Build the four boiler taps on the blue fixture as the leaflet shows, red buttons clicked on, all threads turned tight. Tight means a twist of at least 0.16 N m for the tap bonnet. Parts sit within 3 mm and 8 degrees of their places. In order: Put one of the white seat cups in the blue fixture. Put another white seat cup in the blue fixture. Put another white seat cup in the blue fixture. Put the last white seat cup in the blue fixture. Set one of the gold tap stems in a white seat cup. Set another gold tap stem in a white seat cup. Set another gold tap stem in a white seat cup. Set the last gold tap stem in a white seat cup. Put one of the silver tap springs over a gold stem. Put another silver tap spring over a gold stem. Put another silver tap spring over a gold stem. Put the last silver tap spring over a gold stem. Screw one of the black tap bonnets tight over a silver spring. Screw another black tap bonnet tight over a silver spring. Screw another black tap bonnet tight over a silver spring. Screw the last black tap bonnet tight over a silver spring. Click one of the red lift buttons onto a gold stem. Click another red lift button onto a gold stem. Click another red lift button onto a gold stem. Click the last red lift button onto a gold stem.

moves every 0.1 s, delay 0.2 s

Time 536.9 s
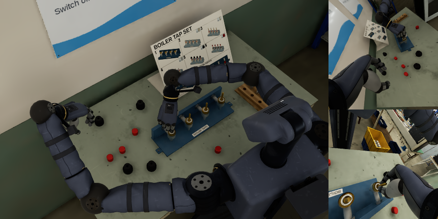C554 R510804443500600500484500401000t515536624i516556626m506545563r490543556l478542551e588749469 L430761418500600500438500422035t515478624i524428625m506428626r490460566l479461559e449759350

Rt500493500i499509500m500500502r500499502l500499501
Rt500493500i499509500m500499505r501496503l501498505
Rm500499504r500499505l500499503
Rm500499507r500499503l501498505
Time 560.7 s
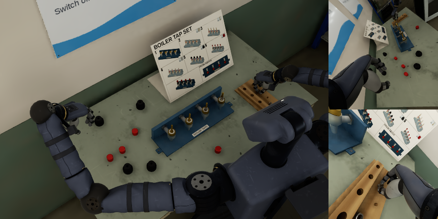C554 R618828514500600500430500571003t515533624i516558626m506544574r490540566l479539559e696752453 L430761418500600500438500422035t515478624i524428625m506428626r490460566l479461559e449758349

R498479499m500500497r500500497l501501497
R496473497m500500497
R488468492500499500500t501510497m500500497r500500497l500500498
R476464485500498500500m500500497r500500497l500500498
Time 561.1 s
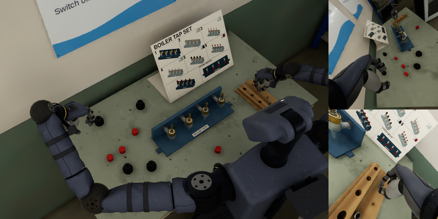C554 R617822513500600500430500571002t515534624i516559625m506544570r490540562l479539555e697752452 L430761418500600500438500422035t515478624i524428625m506428626r490460566l479461559e449758349

R465463478500497500500e490487510
R457465473500497500500m500500497r500501498l500501498e484482516
R454468470499497500500
R452469469499497500500m500500497r500501498
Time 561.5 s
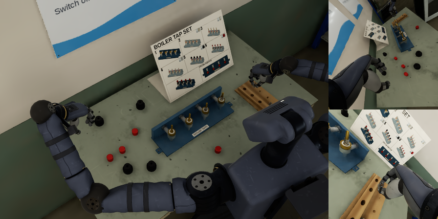C554 R606807506500600501427500569002t515534624i516559625m506544567r490540559l479540553e696749454 L430761418500600500438500422035t515478624i524428625m506428626r490460566l479461559e449759349

R452471469500497500500
R451474469500497500500m500501498r499501499l500501499e464474523
R450478468500497500500e458471522
R449481467500496500500
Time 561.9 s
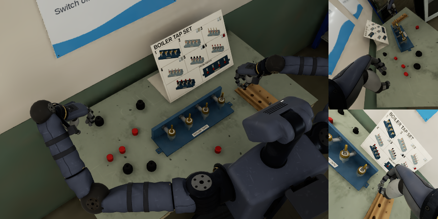C554 R585794493500600500425500566002t515534624i516559625m507544564r490541557l479540552e685740463 L430761418500600500438500422035t515478624i524428625m506428626r490460566l479461559e449759350

R447485466499496501500r500502499
R447489465499497501500
R447494465500497500500e440480513
R447498466500496500500e437482508
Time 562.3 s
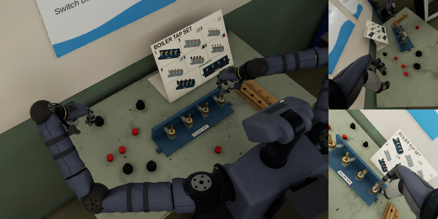C554 R563786479500600500421500562003t515534624i516559625m507545563r490542556l478541551e666729472 L430761418500600500438500422035t515478624i524428625m506428626r490460566l479461559e449759350

R448501467500496500500
R452503469500497501500
R461506474500498501500
R473509482500498501500
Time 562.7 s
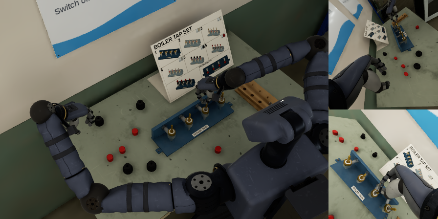C554 R541786465501600500418501558003t515534624i516559625m507545563r490543556l478541551e639722476 L430761417500600500438500422035t515478624i524428625m506428626r490460566l479461559e449759350

R484512490
R493513495
R498510498
hold
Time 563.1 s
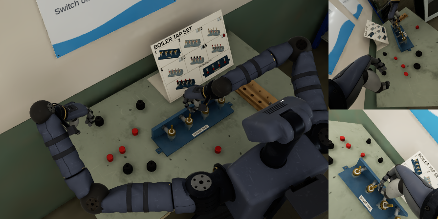C554 R530790458500600500417500556003t515534624i516559625m507545563r490543556l478541551e624723476 L430761417500600500438500422035t515478624i524428625m506428626r490460566l479461559e449759350

hold
hold
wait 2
R500502501
R501505501
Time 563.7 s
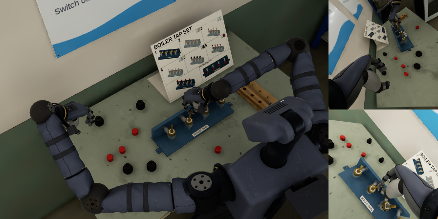C554 R529792458500600500417500556003t515534624i516559625m507545563r490543556l478541551e622724477 L430761418500600500438500422035t515478624i524428625m506428626r490460566l479461559e449759350

R501506501
R500507500
R500511500t502510497
R500515499
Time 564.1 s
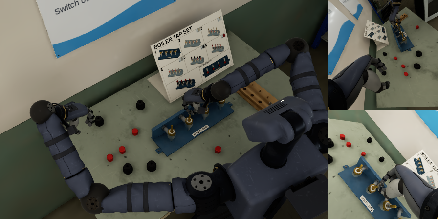C554 R530794458500600500417500556003t515534624i516559625m507545563r490543556l478541551e622725477 L430761418500600500438500422035t515478624i524428625m506428626r490460566l479461559e449759350

R500519499
R500520500
R501517500e496506501
R501512500e497503500
